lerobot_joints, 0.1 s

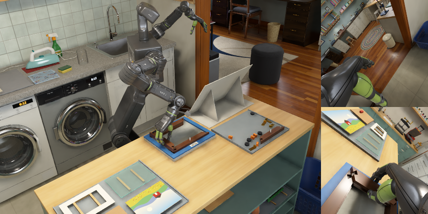R joints 66 133 -109 131 64 -87 162, -14 -540 62, -1 0 -100, -93 -38 1, 25, tips 16 27 124, 24 67 125, 6 67 125, -10 43 56, -22 41 51. L joints 74 56 -34 101 65 -102 29, 507 337 331, 0 0 -100, -100 0 0, 96, tips 15 12 123, 21 -106 124, 4 -106 125, -13 -107 122, -28 -104 102. Torso joints 465. Base. Camera -333 -1862 1061, 19 84 -50, 96 -26 -6
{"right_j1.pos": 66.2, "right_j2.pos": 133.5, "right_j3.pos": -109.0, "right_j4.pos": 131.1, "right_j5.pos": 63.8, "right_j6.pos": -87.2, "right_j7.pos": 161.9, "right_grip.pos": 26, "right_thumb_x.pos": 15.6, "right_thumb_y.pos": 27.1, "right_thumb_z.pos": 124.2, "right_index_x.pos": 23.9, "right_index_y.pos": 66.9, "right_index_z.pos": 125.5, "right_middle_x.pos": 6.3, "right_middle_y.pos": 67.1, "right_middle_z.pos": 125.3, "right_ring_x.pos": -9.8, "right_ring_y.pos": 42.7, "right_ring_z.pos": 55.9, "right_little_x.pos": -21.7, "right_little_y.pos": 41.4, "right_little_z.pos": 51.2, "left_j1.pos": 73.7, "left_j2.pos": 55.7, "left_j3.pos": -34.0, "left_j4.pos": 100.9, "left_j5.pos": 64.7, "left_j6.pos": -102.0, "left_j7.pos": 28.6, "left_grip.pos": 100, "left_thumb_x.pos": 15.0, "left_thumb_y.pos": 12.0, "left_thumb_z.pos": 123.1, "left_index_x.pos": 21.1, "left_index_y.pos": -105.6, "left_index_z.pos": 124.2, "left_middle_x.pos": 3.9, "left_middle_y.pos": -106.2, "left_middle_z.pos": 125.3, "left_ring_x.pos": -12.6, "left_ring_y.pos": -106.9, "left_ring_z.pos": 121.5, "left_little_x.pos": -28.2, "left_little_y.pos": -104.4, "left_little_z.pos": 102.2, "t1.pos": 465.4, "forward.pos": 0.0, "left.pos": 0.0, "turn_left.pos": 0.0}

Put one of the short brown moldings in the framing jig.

{"right_j1.pos": 66.5, "right_j2.pos": 132.7, "right_j3.pos": -110.3, "right_j4.pos": 131.1, "right_j5.pos": 62.4, "right_j6.pos": -86.5, "right_j7.pos": 163.3, "right_grip.pos": 10, "right_thumb_x.pos": 17.9, "right_thumb_y.pos": 44.1, "right_thumb_z.pos": 119.2, "right_index_x.pos": 22.6, "right_index_y.pos": 57.2, "right_index_z.pos": 122.6, "right_middle_x.pos": 5.5, "right_middle_y.pos": 58.4, "right_middle_z.pos": 122.3, "right_ring_x.pos": -9.9, "right_ring_y.pos": 43.0, "right_ring_z.pos": 55.7, "right_little_x.pos": -20.9, "right_little_y.pos": 40.5, "right_little_z.pos": 51.9, "left_j1.pos": 73.7, "left_j2.pos": 55.7, "left_j3.pos": -34.1, "left_j4.pos": 100.9, "left_j5.pos": 64.7, "left_j6.pos": -102.0, "left_j7.pos": 28.6, "left_grip.pos": 100, "left_thumb_x.pos": 15.0, "left_thumb_y.pos": 12.0, "left_thumb_z.pos": 123.1, "left_index_x.pos": 21.1, "left_index_y.pos": -105.6, "left_index_z.pos": 124.2, "left_middle_x.pos": 3.9, "left_middle_y.pos": -106.2, "left_middle_z.pos": 125.3, "left_ring_x.pos": -12.6, "left_ring_y.pos": -106.9, "left_ring_z.pos": 121.5, "left_little_x.pos": -28.2, "left_little_y.pos": -104.4, "left_little_z.pos": 102.2, "t1.pos": 465.4, "forward.pos": -0.1, "left.pos": -0.1, "turn_left.pos": 0.0}
